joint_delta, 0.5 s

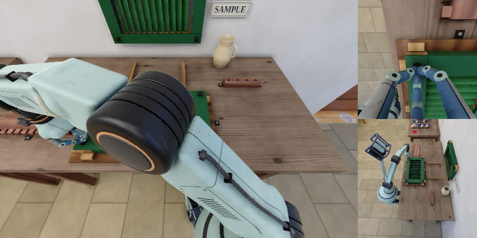R joints -58 37 62 -9 75 102, 321 514 75, 1 1 -100, 75 -66 0, 0, tips 0 -7 147, 7 3 147, -7 3 147. Torso joints 194. Base. Head -11 56. Camera 45 194 518, 55 -11 -83, -19 -98 0

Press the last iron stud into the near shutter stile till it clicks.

R500503495501509499501t500503498i495497497m505497497 B500500500
